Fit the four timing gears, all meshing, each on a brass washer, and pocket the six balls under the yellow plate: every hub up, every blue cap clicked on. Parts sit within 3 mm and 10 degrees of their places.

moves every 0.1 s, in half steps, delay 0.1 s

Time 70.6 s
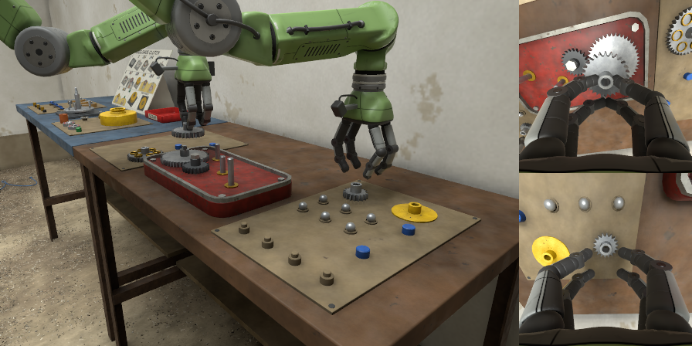C520 R550565429500600500437500578036t518474647i518526647m482526647r482474647e479499398 L468550462499600501458499591015t519515646i518484646m482496641r482506642e395509455

L585500421497510497500
L573510432497508497500
L547522454
L524526476500502497500
L506520492
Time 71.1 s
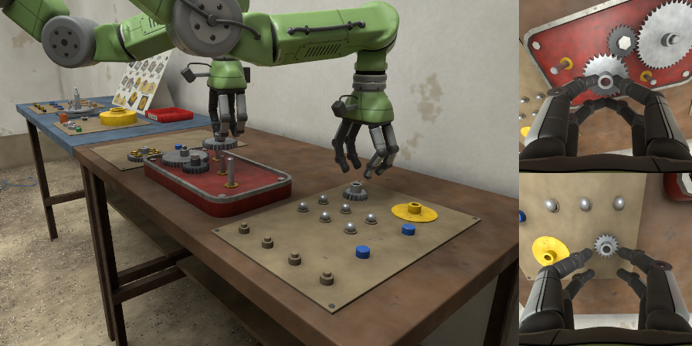C520 R551565428500600500437500578036t518474647i518526647m482526647r482474647e479499398 L484554447499600501463499593015t519515646i518484646m482496641r482506642e408506450

hold
hold
L499496501499500499500
hold
hold
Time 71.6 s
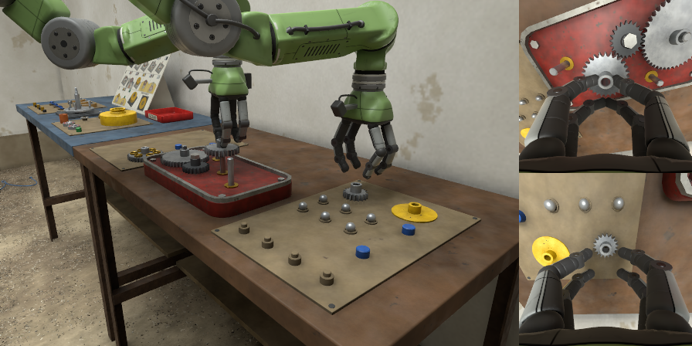C520 R550565429500600500437500578036t518474647i518526647m482526647r482474647e479499398 L484555447500600500463500593015t519515646i518484646m482496641r482506642e408507450

hold
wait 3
L496496501
hold
hold
hold
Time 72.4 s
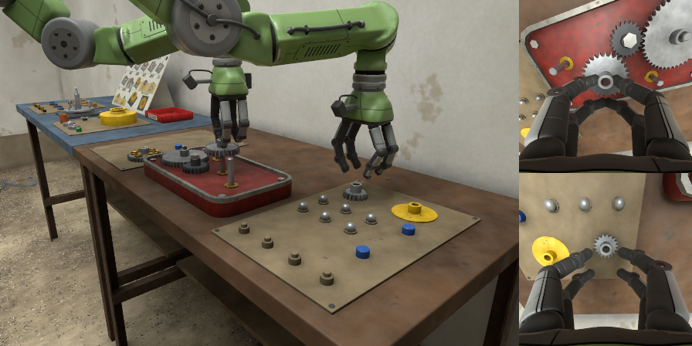C520 R550565429500600500437500578036t518474647i518526647m482526647r482474647e479499398 L484555447500600500463500593015t519515646i518484646m482496641r482506642e408507450

R500514506 L496500499500502500500
R503530509 L496504499500504500500
R501536507 L496508499
R499530501 L497508500
R497520500 L497510500
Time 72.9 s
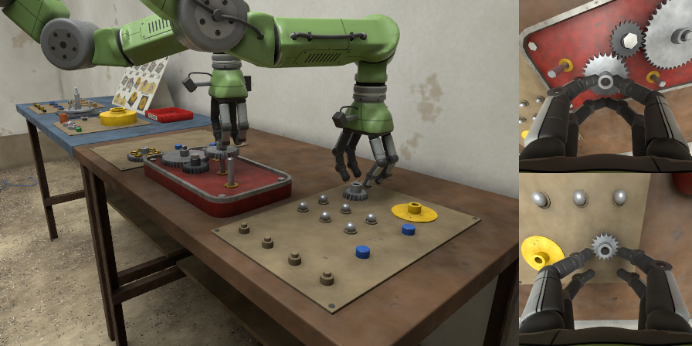C520 R551571430500600500437500578036t518474647i518526647m482526647r482474647e481498399 L484557447500600500464500593015t519515646i518484646m482496641r482506642e408507450

R497510500 L497514500
L497520500
Rt500503500i500497500m500497500r500503500 L497522500
Rt500508500i500492500m500491500r500509500 L497518500
Rt500512500i500488500m500488500r500512500 L497512500
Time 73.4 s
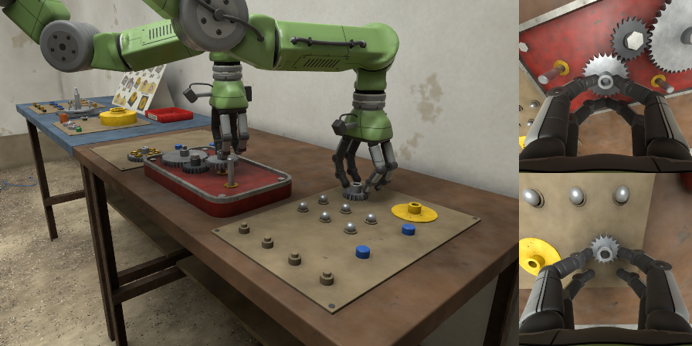C520 R551574430500600500437500578030t518478647i518523647m482523647r482477647e481497399 L484563447500600500464500593015t519515646i518484646m482496641r482506642e407508450

Rt500512500i500488500m500488500r500512500 L497510500
Rt500503499i500495498m500494498r500506498 L497508500
Rt500511494i500483492m500485492r500515492 L496506501
Rt500520489i500470484m500475485r500525485 L496504501
Rt500523488i500467482m500474484r500526484 L497502500
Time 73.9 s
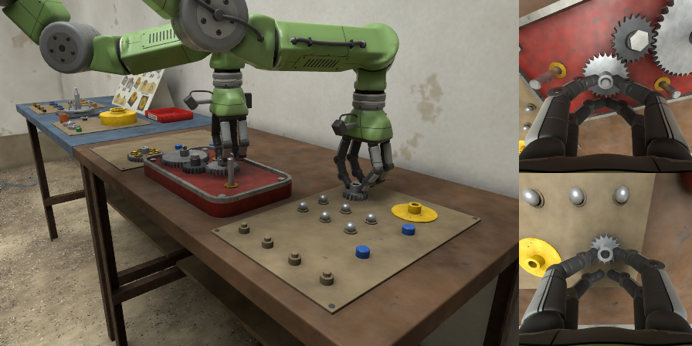C520 R551574430500600500437500578016t518484646i518516646m482507643r482493643e481498399 L484565447500600500464500593015t519515646i518484646m482496641r482506642e407509450

Rt500525487i500465480m500476486r500524486
Lt499475487i501535481
Rt500524488
hold
hold
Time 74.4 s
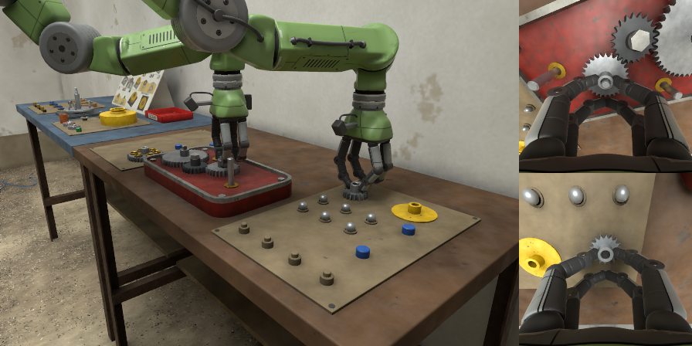C520 R551574430500600500437500578015t518485646i518516646m482505642r482495642e481498399 L484566447500600500464500593015t518515646i518484646m482496641r482506642e407509450

hold
hold
R496494501
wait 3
L496498501t500487494i500519492m500512494r500488494
Lt500501500i500501500m500501500r500499500
